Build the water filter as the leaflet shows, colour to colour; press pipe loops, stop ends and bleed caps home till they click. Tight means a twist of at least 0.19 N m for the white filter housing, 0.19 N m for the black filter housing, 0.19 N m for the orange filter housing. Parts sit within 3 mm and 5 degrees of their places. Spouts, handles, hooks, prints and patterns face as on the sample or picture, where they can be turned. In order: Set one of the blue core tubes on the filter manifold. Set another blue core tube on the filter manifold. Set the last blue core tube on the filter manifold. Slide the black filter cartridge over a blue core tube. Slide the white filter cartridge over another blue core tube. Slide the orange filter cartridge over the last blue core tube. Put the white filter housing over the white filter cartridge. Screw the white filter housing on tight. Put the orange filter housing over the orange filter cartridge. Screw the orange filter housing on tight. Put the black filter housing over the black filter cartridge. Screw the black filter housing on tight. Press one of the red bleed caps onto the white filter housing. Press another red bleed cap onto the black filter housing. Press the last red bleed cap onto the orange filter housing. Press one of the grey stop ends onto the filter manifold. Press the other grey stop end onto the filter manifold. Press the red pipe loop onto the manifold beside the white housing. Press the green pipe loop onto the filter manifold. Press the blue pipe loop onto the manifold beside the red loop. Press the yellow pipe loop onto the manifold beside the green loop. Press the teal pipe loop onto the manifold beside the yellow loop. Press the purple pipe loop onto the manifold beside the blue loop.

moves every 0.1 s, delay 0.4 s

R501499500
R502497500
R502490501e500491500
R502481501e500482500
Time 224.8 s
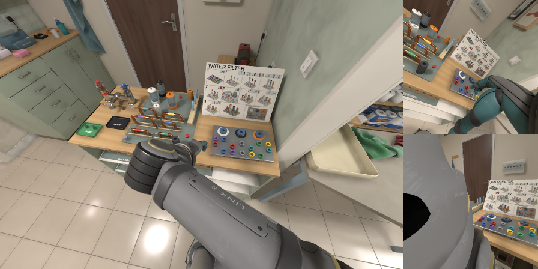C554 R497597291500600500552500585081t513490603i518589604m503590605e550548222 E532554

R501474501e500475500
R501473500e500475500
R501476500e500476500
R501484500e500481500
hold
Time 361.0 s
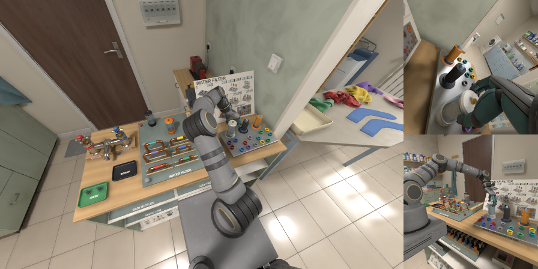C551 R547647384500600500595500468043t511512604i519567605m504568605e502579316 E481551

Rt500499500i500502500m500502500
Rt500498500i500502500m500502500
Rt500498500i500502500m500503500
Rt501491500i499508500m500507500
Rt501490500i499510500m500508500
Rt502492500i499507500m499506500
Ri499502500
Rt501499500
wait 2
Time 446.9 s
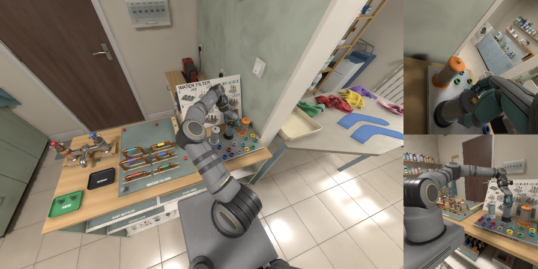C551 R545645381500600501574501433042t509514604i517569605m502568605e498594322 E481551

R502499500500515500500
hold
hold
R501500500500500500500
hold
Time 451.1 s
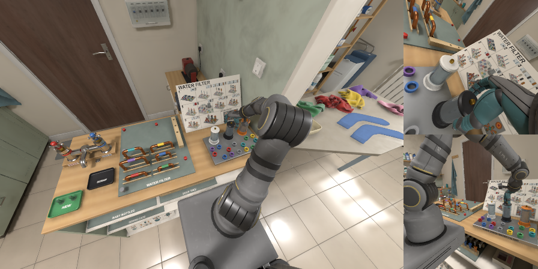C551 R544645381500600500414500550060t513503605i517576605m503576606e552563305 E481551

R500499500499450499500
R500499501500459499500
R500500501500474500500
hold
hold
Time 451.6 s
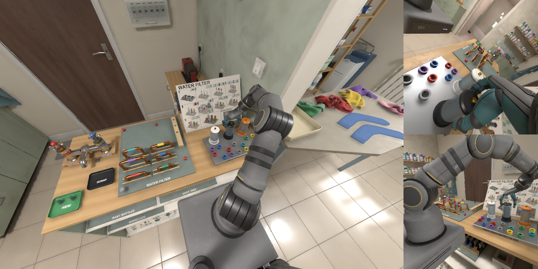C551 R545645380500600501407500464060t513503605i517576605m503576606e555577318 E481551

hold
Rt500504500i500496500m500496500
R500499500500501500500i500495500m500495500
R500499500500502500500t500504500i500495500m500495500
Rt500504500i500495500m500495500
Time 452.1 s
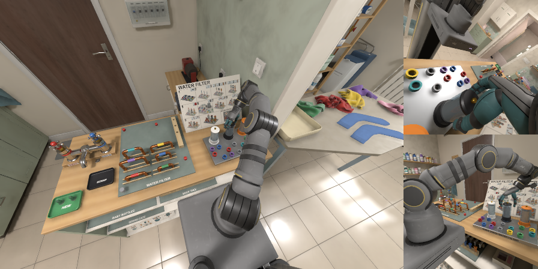C551 R545645381500600500427500431060t513503605i517576605m503576606e552585325 E481551

R500500500500502500500t500504500i500495500m500495500
R500500500500504500500t500504500i501500500m500495500
R500500500500513500500t500504500i500501500m500500499
R500500500500524500500t500504500
R501500500500538500500t500504500
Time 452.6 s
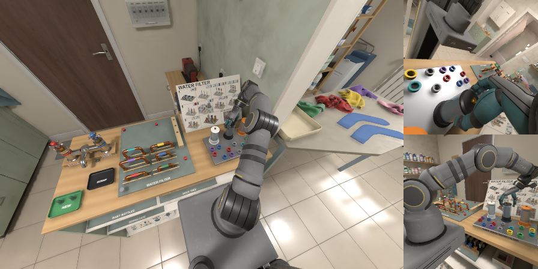C551 R545645381500600500426500433050t513508605i517570605m503570606e552585324 E481551

R500499499500549500500t500504500
R500499499500557500500i500497500m500498500e500459466
R499499499500562500500t501510499i500492500m500496500
R499500499500564500500t503518497i500487499m500494500
R499500499500565500500t503521495i500487498m500494499
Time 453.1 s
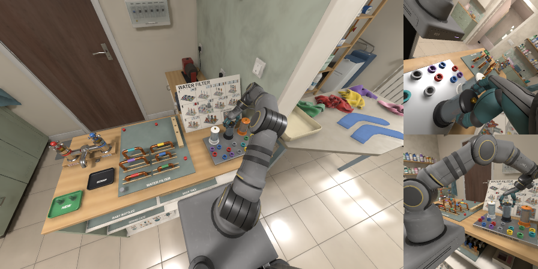C551 R545645381500600500408500462046t512512605i518571605m503571605e554580320 E481551

R499500500500564500500t503522495i499487498m500493499
R499500500500563500500i499486498
R498499500500560500500
R499500500500557499500
R499500501500550499500
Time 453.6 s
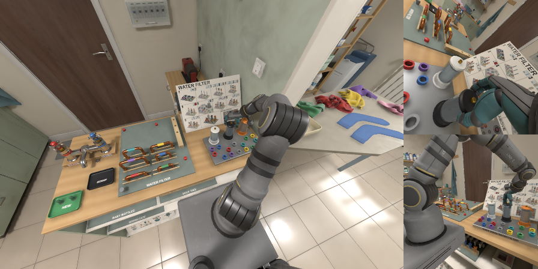C551 R545645380501600500417500556042t511514604i518569605m503568605e551562304 E481551

R499500501500541500500
R499500501501535500500
R499500502500532500500e466501502
R498500502500534500500
R499501502499537500500e456508507
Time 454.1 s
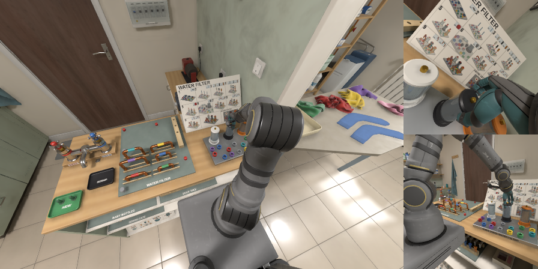C551 R545646380501600499493501600042t512514604i518569605m503568605e538553293 E481551

R500500502500541499500
R500500503500546499500
R500499503500554499500
R501499503500561499500
R501500503499565499500
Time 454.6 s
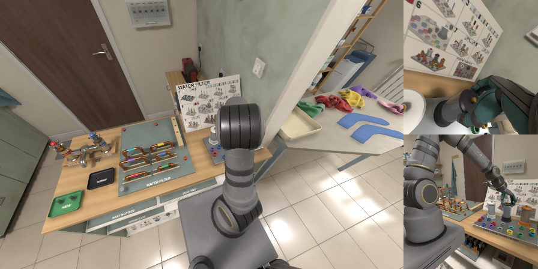C551 R544646380499600499546501589042t511514604i518569605m503568605e522553293 E481551

R501500503499565499500
R501500503499565500500
R502500502499565500500
R502500502499565501500
R502500501499562501500t507522496i499488499
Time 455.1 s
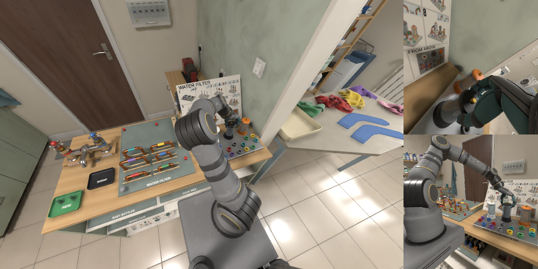C551 R545645381500600500598500519042t510513604i518568605m503567605e500566302 E481551

R502500501499559501500
R502500500499552501500
R503500500499544501500
R503500500499531501500i500486497m501492498
hold
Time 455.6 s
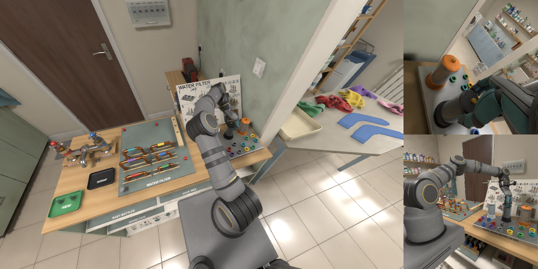C551 R545646381500600501561500421042t510514604i517569606m503568605e507588325 E481551

R502500500500506501500
hold
hold
hold
R501500500500500500500
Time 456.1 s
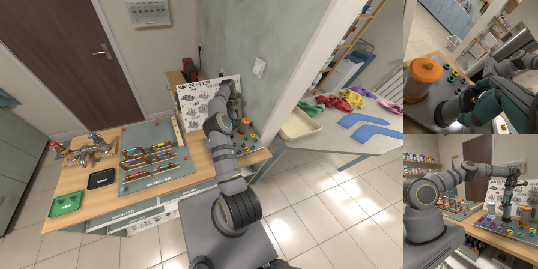C551 R545646381501600500523500403042t511514605i517569605m503568605e518594330 E481551

hold
hold
hold
R502499500499499502500t503513498i500491499m501495499
R503499500499498502500t501502500i500499500m500499500
R503499500499498502500t500499500i500501500m500501500
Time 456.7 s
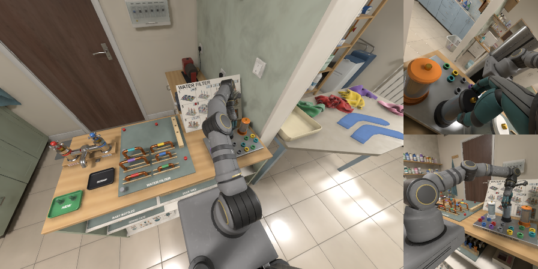C551 R545646381502600501522501402042t511514605i517569605m503568605e517594330 E481551

R502500500499496502500t500499500i500501500m500501500
R502500500499488501500t500498500i500502500m500502500
R501500500499476501500t501498500i500503500m500502500
R500500500500462500500t501490500i500507500m501508500
R499500500500451501500t502491500m501508500
R498500499500443500500t501493500i500502500m501505500
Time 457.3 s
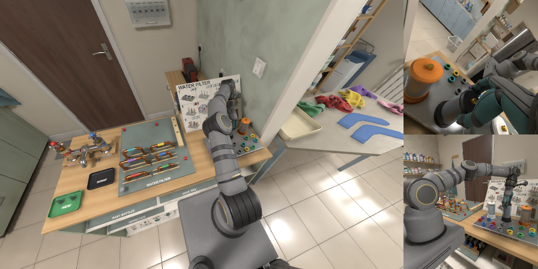C551 R545646381500600500525500403046t510512605i517571605m502570605e517594330 E481551

R498500499500438500500t501498500m500499500
R499500499500436499500m500498500
R499500499500435499500
R499500499500435499500
R499500499499435500500
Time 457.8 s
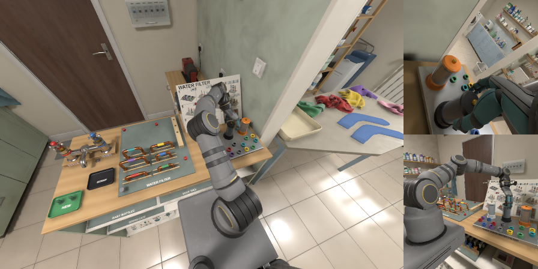C551 R545646381499600500581501441062t512503605i517577605m503578605e504585322 E481551

R500500499499436500500
R500501500500438500500
R500501500501446500500
R500500500501455501500
R500499500500462501500
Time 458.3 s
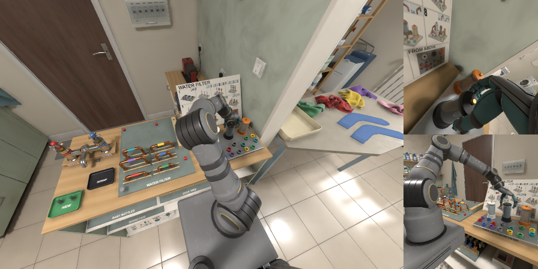C551 R545645381500600499592500539061t512503605i517576605m503576605e500566302 E481551

R501498500500465500500e544491493
R501498500500468500500
R501499500500469500500
R501499501500470500500e533500498
R501499501500468501500
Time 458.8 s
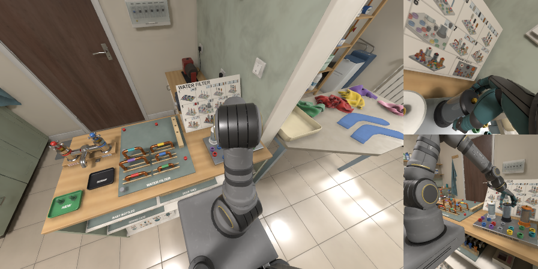C551 R544646380500600499533501595061t512503605i517576605m503576605e525553293 E481551

R499499501500459501500
R500499501500449501500
R501499501501440501500
R501500501501437501500
R501500501500435501500
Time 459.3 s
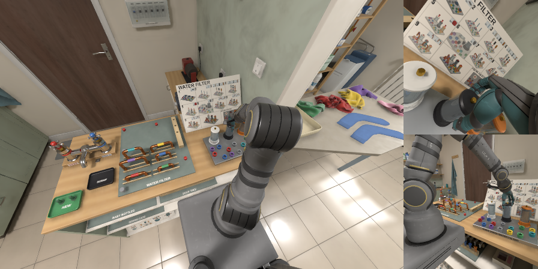C551 R545646380501600499482501598061t512503605i517576605m503576605e540553293 E481551

R501501500499435500500
R502501500499436500500
R502501500500437500500
R501501500500440500500
R501500501499445500500
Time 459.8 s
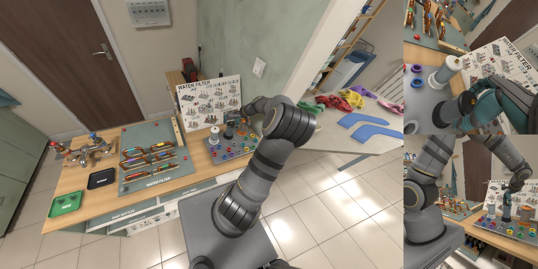C551 R544645381501600501412500548061t512503605i517576605m503576605e553560301 E481551

R500500501499454500500
R499500501499463500500
R499500500500477500500
R500499500500489499500
hold
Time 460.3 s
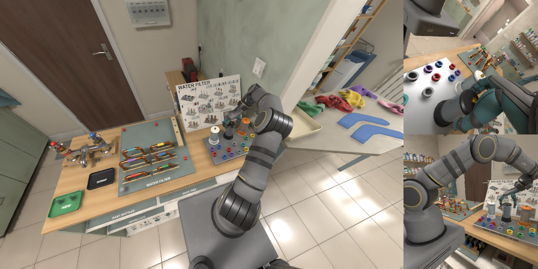C551 R545646381500600501410500456061t512503605i517576605m503576605e557578318 E481551

hold
hold
R499500500500501500500t500503499i500494500m500495500
R499500500500502500500
Rt500504500i500494500m500495500
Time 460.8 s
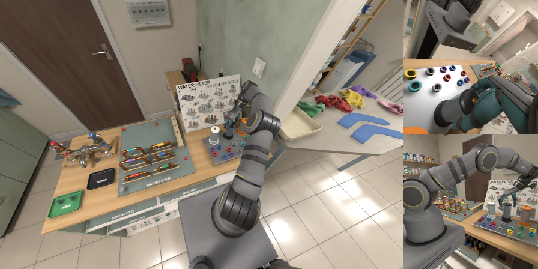C551 R545646381500600500426500433061t512503605i517576605m503576605e554585324 E481551

R500499500500502500500t500505500i500494500m500495500
R501499500500502500500t500506500i500499500m500495500
R501500500500504500500t500505500m500495500
R501500500500512500500t500505500m500501500
R500500500500524500500t500504500
R500500500500538500500t500504500e508473479
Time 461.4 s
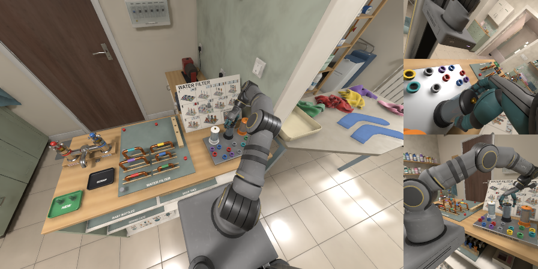C551 R545646381500600500424500435049t513508604i517570605m503570605e554585324 E481551

R500500500500549500500t501505499i500494500m500496499
R499499500501557500500t501513499i500489500m500492499
R499499499501561500500t502520496i499484498m500491498
R499499500501564501500i499486498m500493499
R500500500500564501500t502522496i499486498m500492499
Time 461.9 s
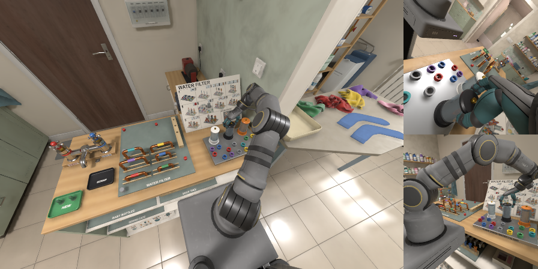C551 R545646380501600500404501473045t512513604i518571605m503570605e557576317 E481551

R500500500500564500500
R499500501500563500500
R500500501500560500500i499486498
R500501501500555500500
R500501501500548499500
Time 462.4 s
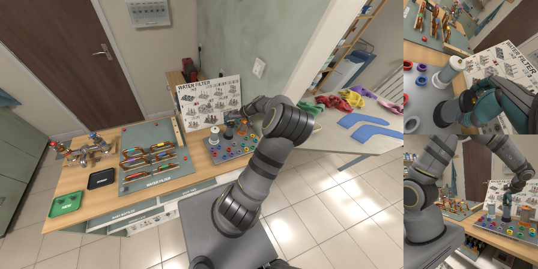C551 R545646380500600500425500567042t513513605i518568605m503568605e551559300 E481551

R500500501500540499500
R500500501500534500500
R500501501500531500500e466501502
R500501501500533500500
R500501501500538500500e457508507
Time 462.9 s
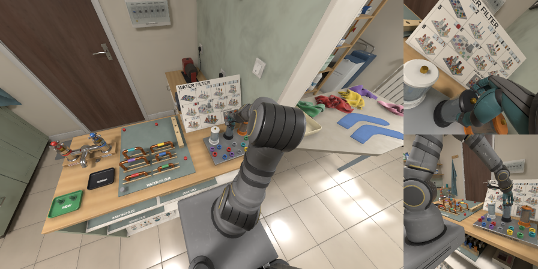C551 R545646380501600499494501600042t513513605i518568605m503568605e540553293 E481551

R500500502500542500500
R501500502500548499500
R501500502500555499500e451526519
R501500502500561499500
R501500502500564499500
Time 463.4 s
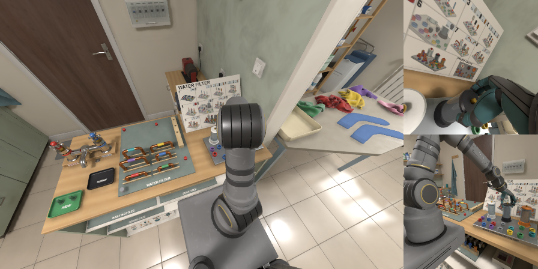C551 R544646380499600499546501589042t513513605i518568605m503568605e523553294 E481551

R501500502500565499500
R502500502500565500500
R502500501500565500500
R502500501500564501500
R501500501500562501500
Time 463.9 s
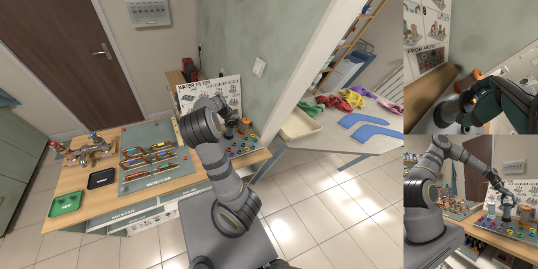C551 R545646381500600500600500508042t512512605i518567605m503567606e501569306 E481551

R501500500500558501500
R501500500499551501500
R502500500499543502500
R502500500500531502500
R501500500500517502500
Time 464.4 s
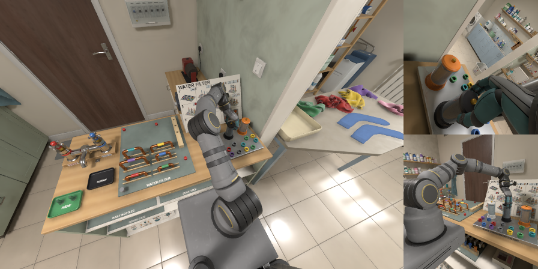C551 R545646381501600501561500421042t511513605i518568605m503568606e508587325 E481551

Rt505521495m501492498
hold
hold
R501500501500500500500t502512498i499492499m501496499
R501500501500499500500t499501500i500499500m500499500
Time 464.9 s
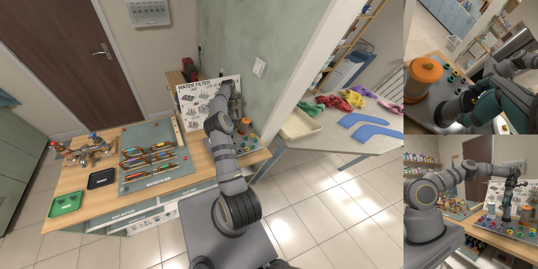C551 R545646381500600500522500402042t512513605i518568605m503568606e518593330 E481551

Rt499499500i500501500m500501500
R501500500500496500500t500498500i500501500m500501500
R501500500500488500500t500498500i500501500m500502500
R500500500500476500500t500497500i500502500m500502500
R499499501500462500500t500491500i500507500m500507500
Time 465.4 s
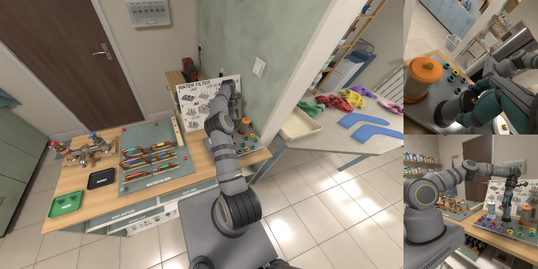C551 R545646381500600500523500403045t512512605i518570605m503569606e519593330 E481551

R499499500500451500500t500492500i500505500m500505500
R499499500500443500500t501495500
R499499499500438500500
R499499499500436500500
R499500499500435500500
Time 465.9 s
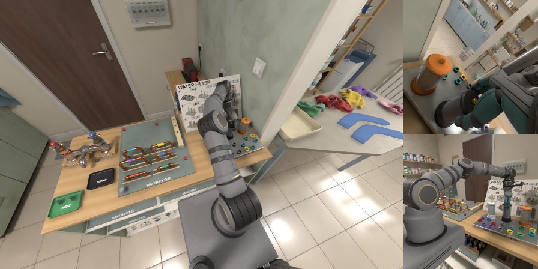C551 R545646381500600500561500421058t512505605i518575605m503575606e509587325 E481551

R500500499500436500500
R500500499500436500500
R500500499501436500500
R499500500501437500500
R499500500501446500500
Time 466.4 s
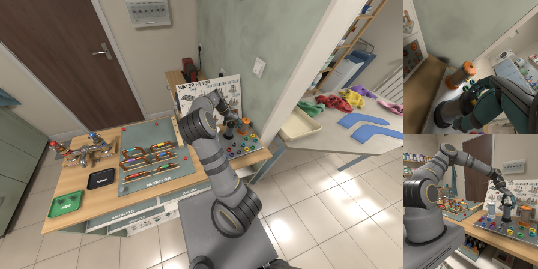C551 R545646381499600499600501499060t513503605i518576605m503576606e501572310 E481551

R500500500500456500500
R501500500500462500500
R501499500500465501500
R501498500501468501500e539494494
R501498501501471500500
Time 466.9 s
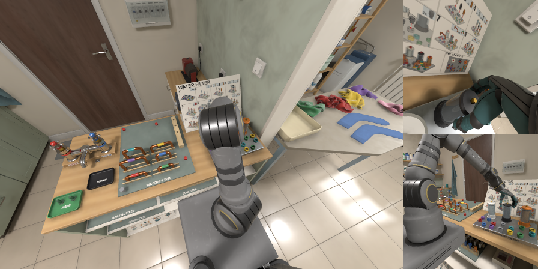C551 R544646380500600499554501584060t513503605i518576605m503576606e518555295 E481551

R500499501500472500500
R501500501500470500500
R501500500499461501500e534506503
R501499501500451501500
R500499502501442501500
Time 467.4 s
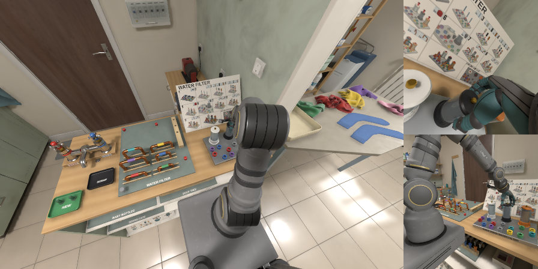C551 R545646380501600500506500600060t513503605i518576605m503576606e535552292 E481551

R501499501501438501500
R501500500500435501500
R501500500500435500500
R501501500500435500500
R501501500500436500500
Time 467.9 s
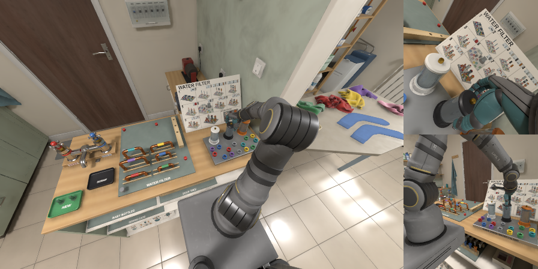C551 R545646380501600500443500582060t513503605i518576605m503576606e548556295 E481551

R501501500499442500500
R501501501499450499500
R501500501499460499500
R500499500500469500500
R500499500500480500500
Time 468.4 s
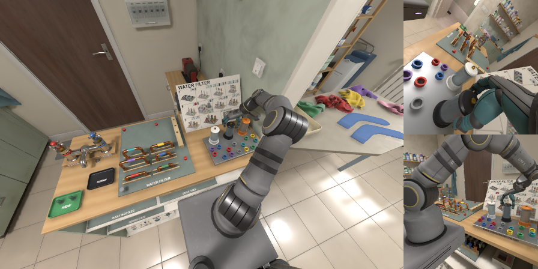C551 R545646380500600501401500484060t513503605i518576605m503576606e559575314 E481551

R499499500500490500500
hold
hold
R500500500
Rt500501500i500499500m501499500
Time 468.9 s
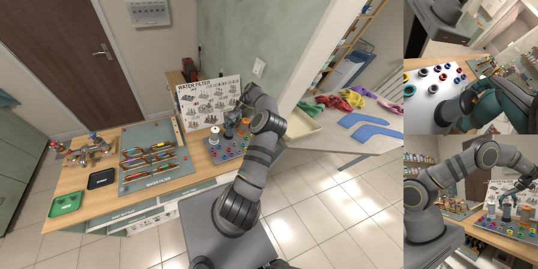C551 R545646381500600501418500443060t513503605i518576605m503576606e556583322 E481551

Rt500505500i500495500m501495500
R500500500500501500500
R500500500500502500500i500495500m500495500
R500500500500502500500t500504500i500495500m500495500
R500500500500502500500t500504500i499500500m500498500
R500499500500502500500t500504500i500501500m500500499
R501499500500510500500t500504500
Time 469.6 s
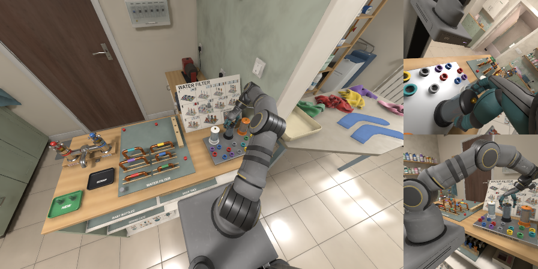C551 R545646381500600501418500443051t513507605i518572605m504572606e556584322 E481551

R500500500500520500500t500504500
R500500500500534500500t500504500
R499500500500546500500t500501500i500498500
R499499499500555500500t501509499i499493500m500497500
R499499498500561500500t502517497i499488499m500494500
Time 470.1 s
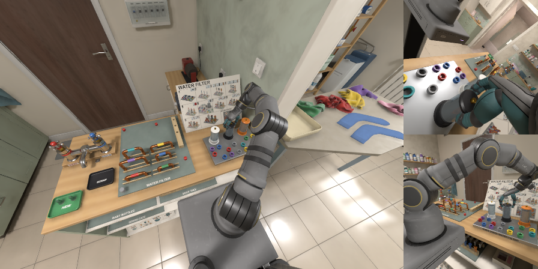C551 R545646380500600501413500450047t513512605i518572605m504571605e557583321 E481551

R499499499500564500500t503521496i499487499m500493500
R499499499500565501500t503522495i500486498m500493499
R498500500500565500500
R498500500500564500500
R498500500500557500500
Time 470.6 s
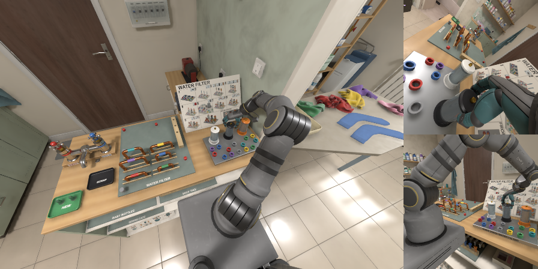C551 R545646380501600500403501526043t511513604i518570605m504569605e559569308 E481551

R499500500501547500500
R499500501500540500500
R499500501500536500500
R498500501500533500500
R498500502500531500500e464499502
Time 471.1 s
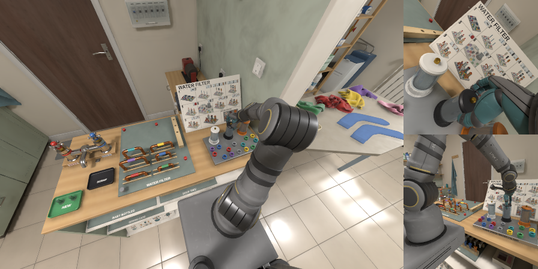C551 R545647380500600499467501595042t510513604i518569605m504568605e547555295 E481551

R498500502500529499500
R499500502500529499500t505521495e464504505
R499500502500536499500
R500500503500546499500e453514512
R500499503500554499500
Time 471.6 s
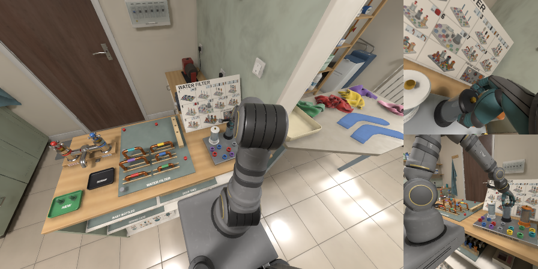C551 R544647380499600499526501597042t510514604i518569605m504568605e528553293 E481551

R500499504500560498500
R500499503500556499500
R500499503500544499500
R500499503500532500500
R501499503499525500500t506522496i499488499
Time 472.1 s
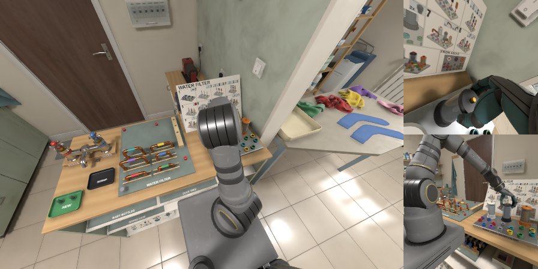C551 R545647380499600500578501563042t511513604i518568605m504568605e513557297 E481551

R501499502499522500500
R501499502499522500500
R501499502500522500500
R501499503500522500500
R501499502500521500500
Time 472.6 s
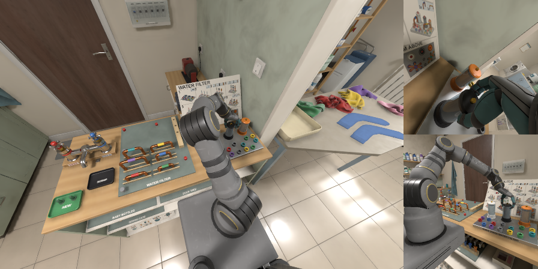C551 R545647381499600500600501503043t510513604i518568605m503568605e502569307 E481551

R502499502499522500500t506523495
R502499502499522500500
R502499502499522500500
R502499502500522500500
R502499501500522500500t509522496
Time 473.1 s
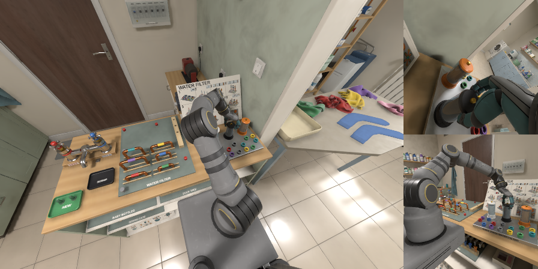C551 R544647381500600500596501472042t510513604i518568606m503568605e502574312 E481551

R502499501500522500500
R502499501499522500500t512522496i498487498
R502499501499520501500
R501499500499516501500
R501499500500511501500
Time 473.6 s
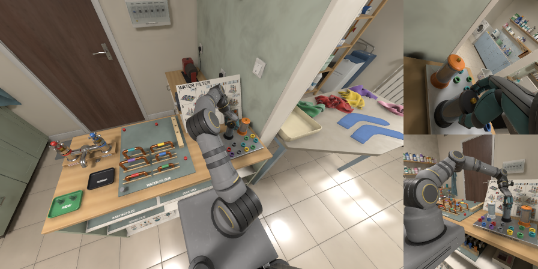C551 R545647381500600500581500441043t507513604i519568606m504569605e505581319 E481551

R501499500500509500500
R501499500500508500500
R501499500499509500500t512522495m499492498
R500500500500499500500
hold
